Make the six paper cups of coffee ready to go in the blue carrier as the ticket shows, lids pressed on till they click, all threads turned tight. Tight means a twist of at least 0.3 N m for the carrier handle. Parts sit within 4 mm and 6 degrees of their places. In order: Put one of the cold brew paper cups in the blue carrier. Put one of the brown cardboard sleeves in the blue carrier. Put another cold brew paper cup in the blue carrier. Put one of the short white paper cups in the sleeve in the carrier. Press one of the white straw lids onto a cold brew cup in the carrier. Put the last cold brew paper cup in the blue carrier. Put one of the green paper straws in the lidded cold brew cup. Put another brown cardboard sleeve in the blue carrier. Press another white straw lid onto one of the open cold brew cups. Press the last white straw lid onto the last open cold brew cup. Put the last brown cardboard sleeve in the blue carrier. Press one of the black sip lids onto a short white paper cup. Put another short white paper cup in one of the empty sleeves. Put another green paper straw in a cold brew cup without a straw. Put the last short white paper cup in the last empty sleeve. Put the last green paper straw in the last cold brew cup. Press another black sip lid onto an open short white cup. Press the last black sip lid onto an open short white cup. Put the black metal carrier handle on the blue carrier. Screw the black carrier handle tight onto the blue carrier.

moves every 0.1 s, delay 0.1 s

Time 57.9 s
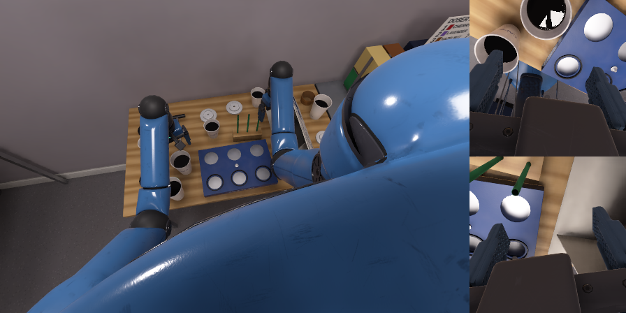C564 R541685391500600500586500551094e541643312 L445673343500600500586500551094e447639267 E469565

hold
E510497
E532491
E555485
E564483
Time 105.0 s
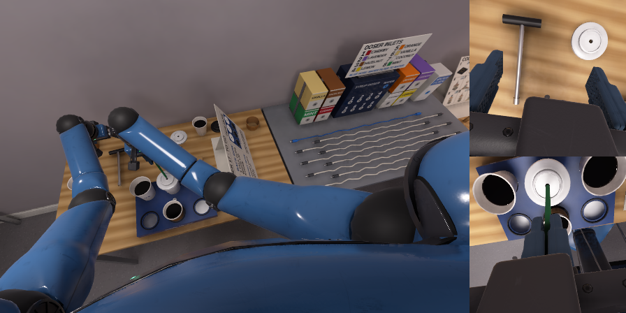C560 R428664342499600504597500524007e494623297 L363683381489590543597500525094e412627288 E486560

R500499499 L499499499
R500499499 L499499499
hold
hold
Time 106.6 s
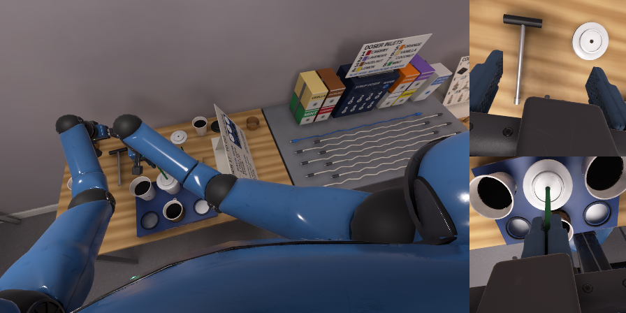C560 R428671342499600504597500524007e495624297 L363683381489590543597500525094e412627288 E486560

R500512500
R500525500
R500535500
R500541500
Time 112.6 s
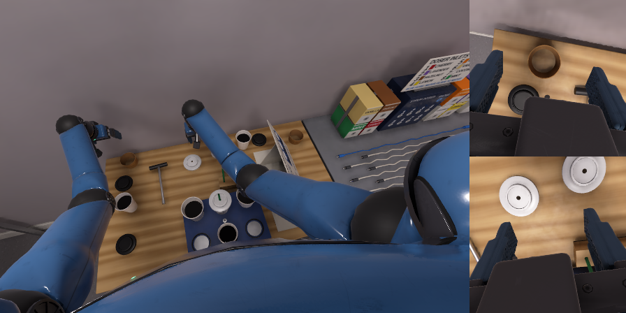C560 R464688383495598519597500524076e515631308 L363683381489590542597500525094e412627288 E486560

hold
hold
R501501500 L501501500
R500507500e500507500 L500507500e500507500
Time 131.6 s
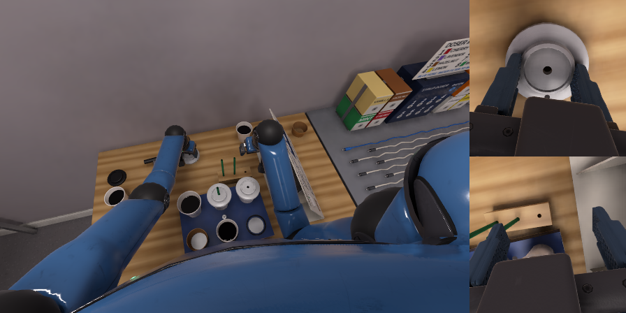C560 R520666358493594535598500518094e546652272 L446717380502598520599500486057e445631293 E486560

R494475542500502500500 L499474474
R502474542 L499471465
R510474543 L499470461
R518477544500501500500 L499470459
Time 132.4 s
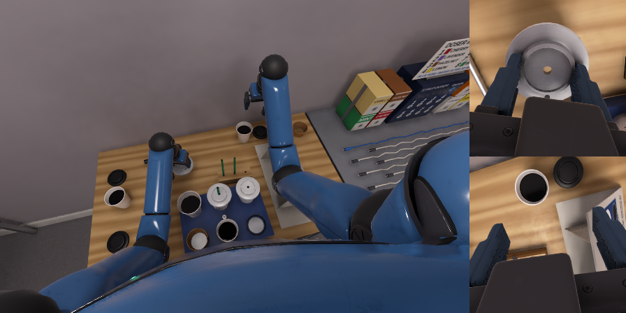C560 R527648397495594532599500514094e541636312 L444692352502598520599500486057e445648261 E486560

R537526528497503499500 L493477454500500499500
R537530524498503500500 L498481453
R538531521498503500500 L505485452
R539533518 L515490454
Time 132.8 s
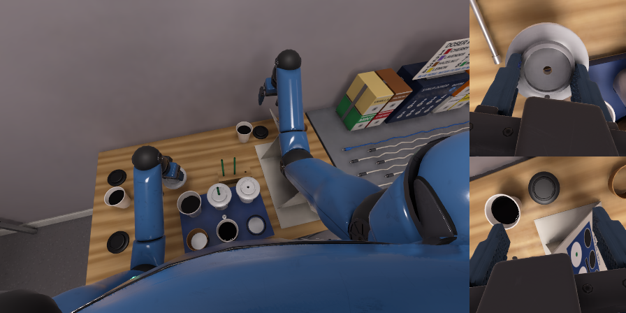C560 R543659410497596527600500510094e548630320 L442681332503598521599500487057e445652245 E486560

R540534517501502500500 L524495458
R540536514502503500500 L523500467499500500500
R539536512503504500500 L517506479499500500500
R539538509504504500500 L509506490
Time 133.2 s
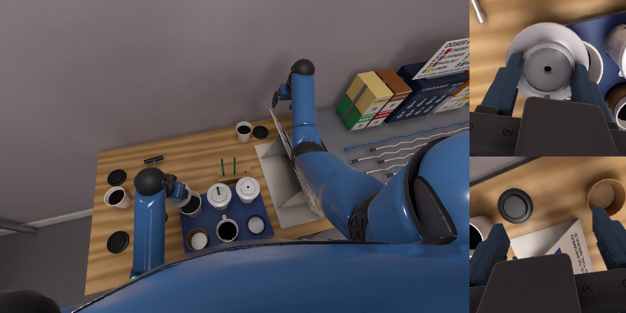C560 R560673418498596526600501506094e555627324 L450679314503598521599500487057e445652229 E486560

R539538506506504499500 L503503497
R538537501508505499500
R537537495510505500500
R530533492509505500500
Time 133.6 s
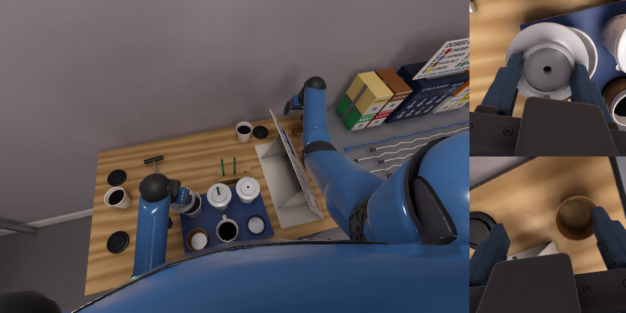C560 R578690421500594534600500500094e562627323 L453680312503598520599500487057e445652225 E486560

R519526491507504499500
R508516494
R502507498502500500500
R499501500501500500500
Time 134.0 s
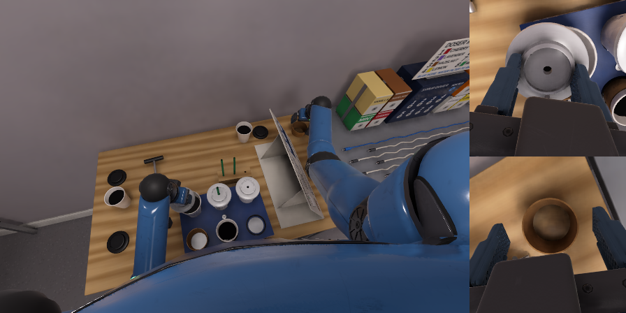C560 R587701418502590543600500494094e565631318 L452680312503598520599500487057e445652226 E486560

hold
R500500499
R500506499
R498514499
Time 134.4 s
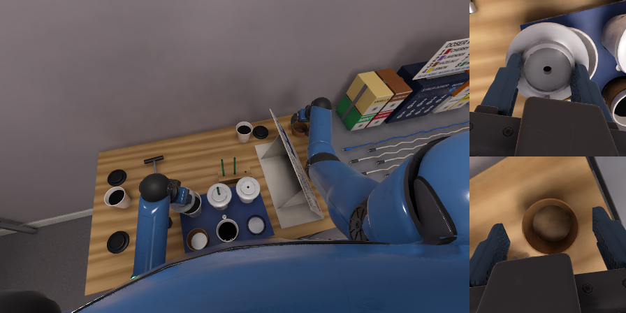C560 R587701418502590543600500494094e565631317 L452680312503598520599500487057e445652226 E486560

R498520500
R499524500
R500520500500500499500
R500514499500500499480
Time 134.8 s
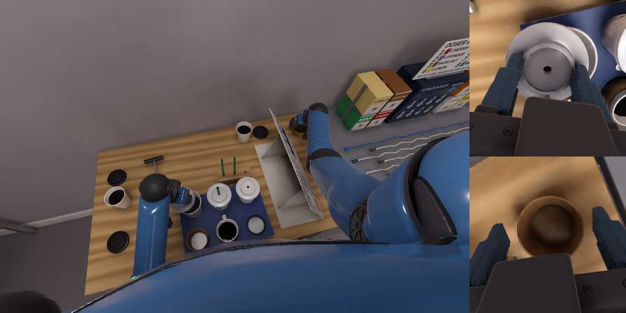C560 R586710418502590543600500494094e566629320 L452680312503598520599500487057e445652226 E486560

R500506500 L500500499
R500503499
L506502499
L514505498
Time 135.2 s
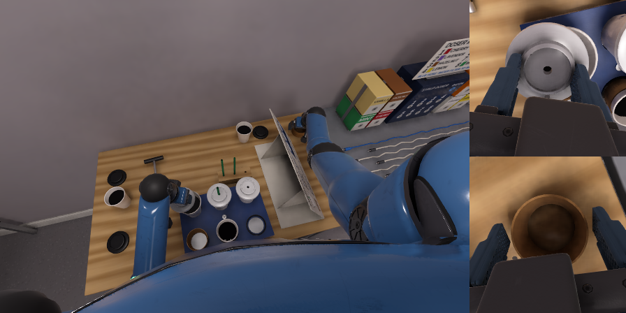C560 R586714418503590543600499494088e566626323 L452681312503598520599500487057e445652226 E486560

L515507498
L509508498
L504508499
L501508500
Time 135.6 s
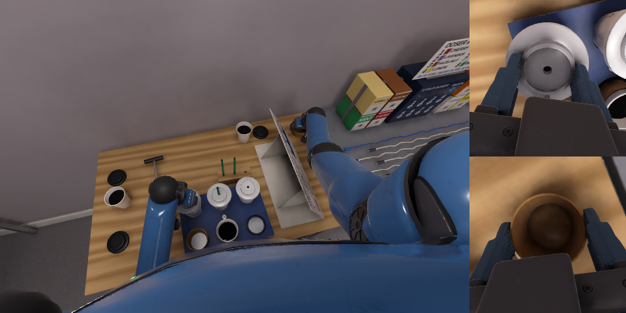C560 R586714418503590543600499494076e566626323 L458683311503598520599500487057e444652225 E486560

R498493501 L500508500
R496484501499499500500 L500509500
R488475503496497500500 L500509499
R478468506493494501500 L499511499
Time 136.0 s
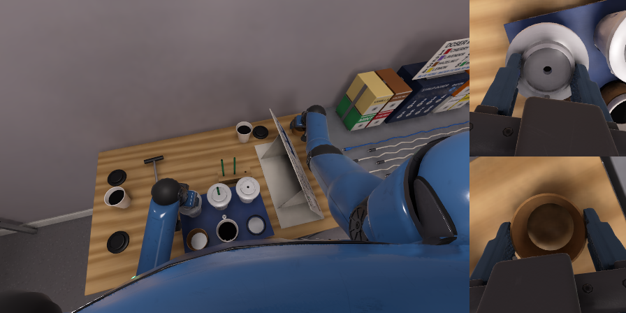C560 R585710418503590543600499495076e565628321 L458687311503598520599500487057e444652224 E486560

R470463509492492500500 L499511500
R465464509491492500500 L499511500
R461466506492492500500 L499508500
R460465504493492499500 L499503500
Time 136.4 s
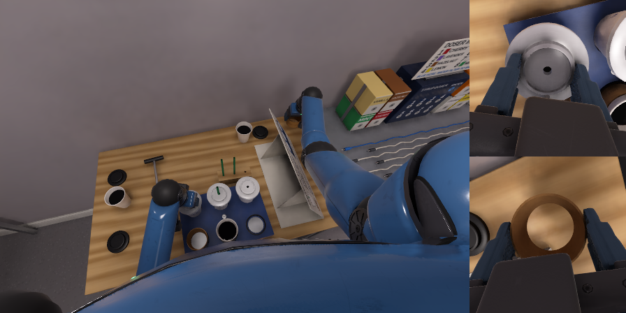C560 R573695421499594533600500505076e561626325 L458687312503598521599500486056e443652224 E486560

R459467499494492499500 L499501499
R458467496495493500500
R457469493497493500500
R456470491498493500500
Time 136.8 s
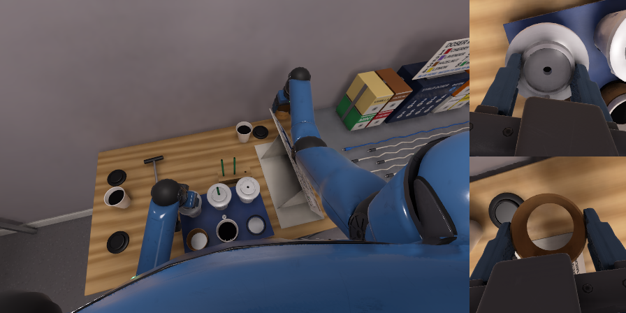C560 R556680420496597524599500517076e554624326 L458687311503598520599500486056e444652223 E486560

R455475489498493500500
R454480487499494500500 L500501500
R454486481500494500500
R456492474500495500500
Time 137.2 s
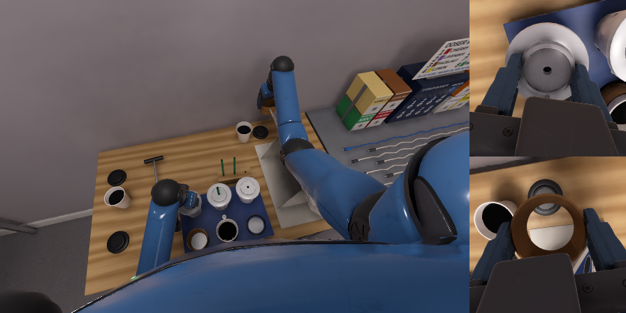C560 R536669416495597522596499527076e545626325 L458687311503598520599500487056e444652223 E486560

R461495467500496501500
R466496462500497501500
R472497457500497500500
R477497454500497500500
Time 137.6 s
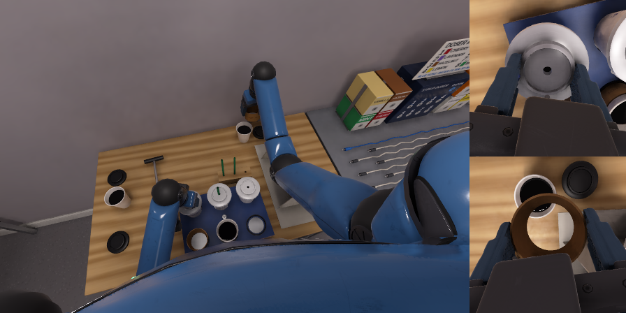C560 R519666402493597522594500533076e539634315 L458687311503598520599500487056e444652223 E486560

R486499452501497501500
R494502450502497502500
R501504449503496502500
R506505449503495502500
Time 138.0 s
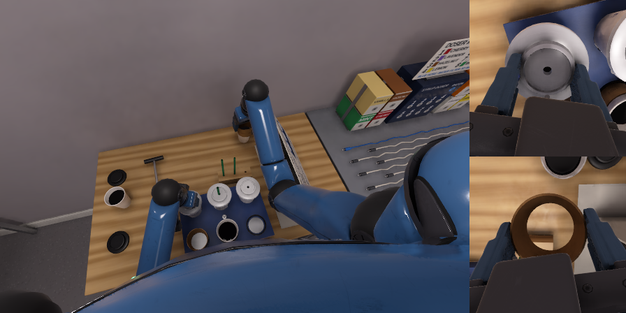C560 R512665381491597524593500537076e539644298 L458687311503598520599500487056e444652223 E486560

R509506450503494501500
R510506450502492501500
R508505448500490501500
R505503447499489499500
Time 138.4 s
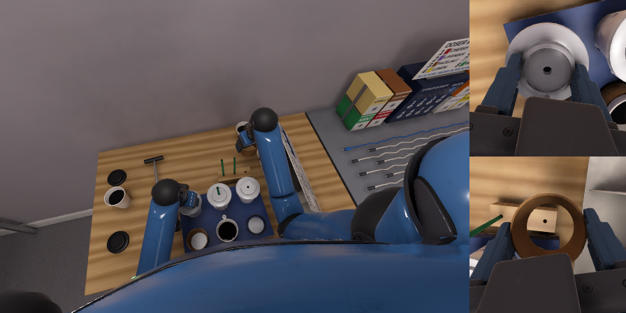C560 R515667358486595528589499546076e545651276 L458687311503598520599500487056e444652223 E486560

R502503447498488498500
R501504447497488498500
R501505448497489499500
R502508448499490500500
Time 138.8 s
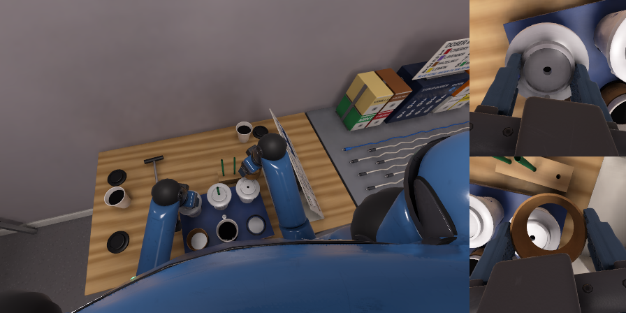C560 R516669335484596523580499561076e552652257 L458687311503598520599500487056e444652223 E486560

R504512450502492502500
R506516452503495504500
R507521456504498506500
R508527460506499506500
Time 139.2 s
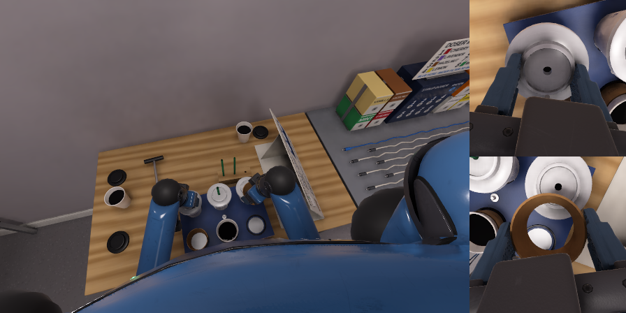C560 R518674312479595523572499570076e565647233 L458687311503598520599500487056e444652223 E486560

R508535467506500506500
R507541476504500505500
R504538485503500503500
R501531493
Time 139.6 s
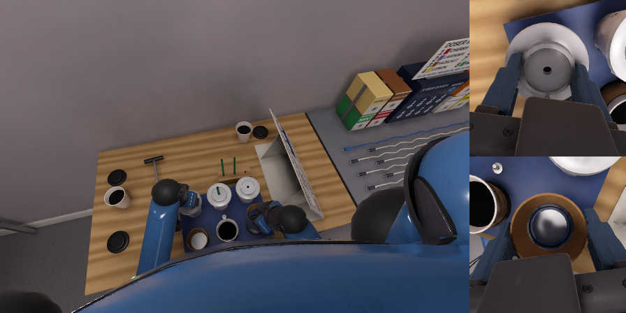C560 R521689298471591530571500570076e580633213 L458687311503598520599500487056e444652224 E486560

R500519498
hold
hold
R501509499 L499500500500500500514
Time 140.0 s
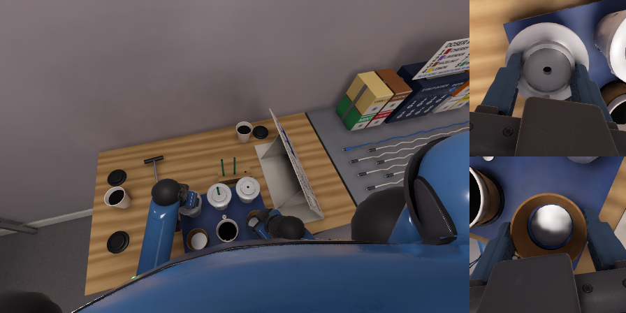C560 R521697296470590531572500570076e583631213 L458687311503598520599500487056e444652223 E486560

R501518499
R501517499 L500499500
R500511500500500500512
R500506500
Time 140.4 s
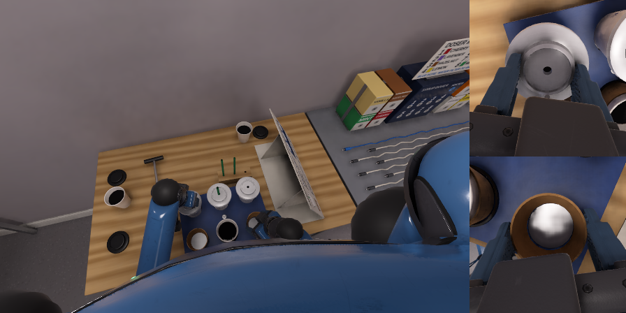C560 R522703296470590531572500570076e583631213 L458687311503598520599500487065e444652223 E486560

R500502500 L500498500
L499492500
L495486500500500500506
L482485501502500500500
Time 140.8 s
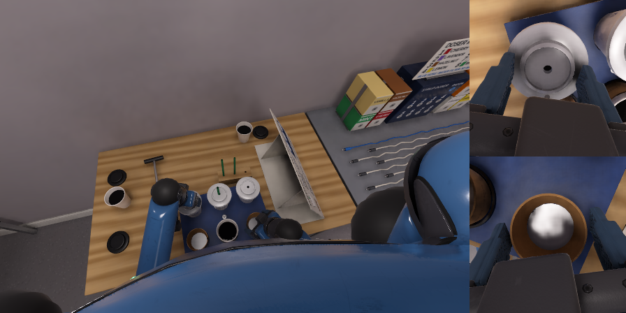C560 R522705296470590531572500570088e583632213 L458685311503598520599500487070e444652224 E486560

R500499500 L468487502503500500500
R500490499 L456492505503500500500
R500481500500500500506 L450497509503500500500
R501478507500501500500 L450503515
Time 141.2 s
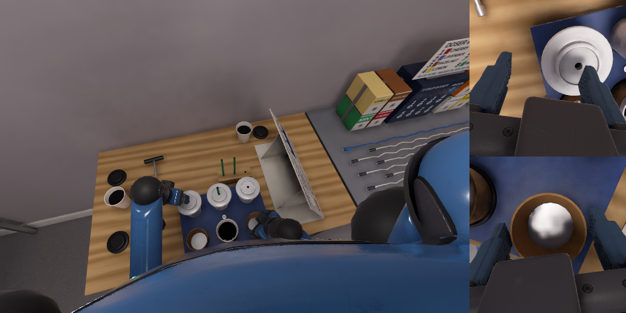C560 R522703295470590531572500570088e583631213 L445680312504597523599500486076e446652224 E486560

R501478516499502499500 L452508520500500501500
R502475529498503499500 L453512524498500501500
R502473540497503498500 L454515526497499501500
R501473545497504497500 L454516526497499501500
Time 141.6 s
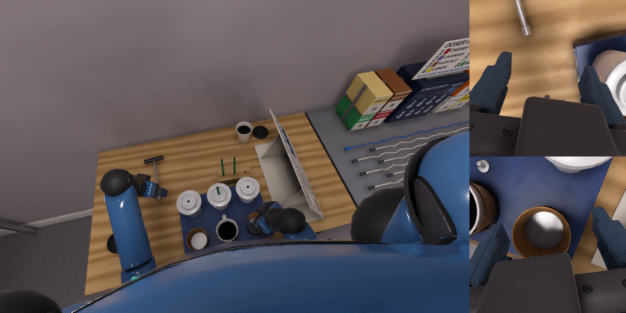C560 R522692303472591531573500568094e573635213 L424683320504597524599499486076e445652235 E486560

R499474546497504497500 L455516525498500501500
R497475546497504497500 L456516524499500501500
R495475546497503498500 L455516522499500501500
R492475546498503498500 L454516521
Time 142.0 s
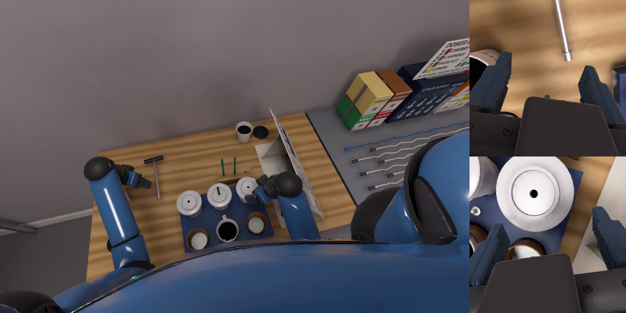C560 R522681322477593528577500564094e560647233 L404690331503598521599499487076e438651250 E486560

R488476546498503498500 L453516521
R486478546497503498500 L453516522
R485481547497502498500 L453515522
R484487548498502498500 L454515522
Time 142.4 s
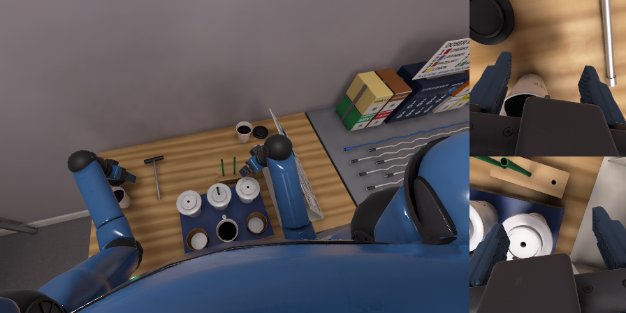C560 R518670343481595525580500560094e550652261 L383697340503598520599499487076e426646263 E486560

R484493548498502498500 L457516521
R487501549498501498500 L467516516500499501500
R490509549 L479514510
R495516549499501500500 L490508505
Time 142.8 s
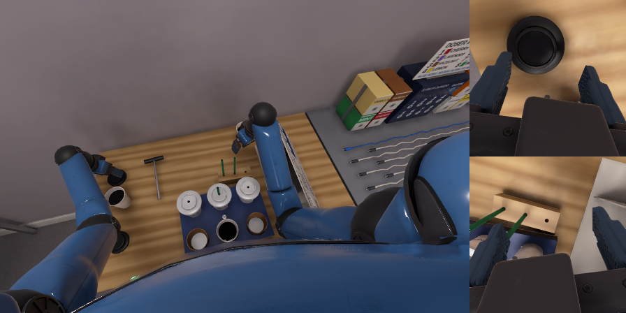C560 R511667365485596521581500558094e542649285 L366705349503598520599499487076e413636275 E486560

R499520548
R503522547500500500500
R506524546
R507525546
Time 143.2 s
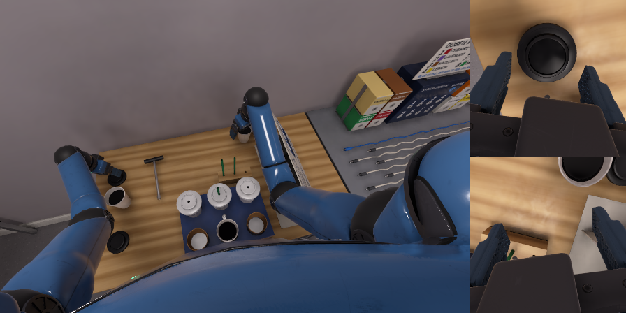C560 R510676386485597519582501558094e539642301 L363707350503598520599500487076e411634278 E486560

R508526543
R507523533
R505519520
R503511509
